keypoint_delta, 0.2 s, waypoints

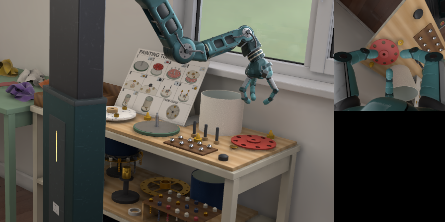R 352 463 1974, 0 100 -1, -90 0 43, 56, tips 0 -37 143, 31 18 142, -31 18 142. Base. Camera 1449, 1 25 97, 100 -6 0

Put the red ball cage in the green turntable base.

R513507545510500512492501490t500500500i500500500m500500500 B500500500
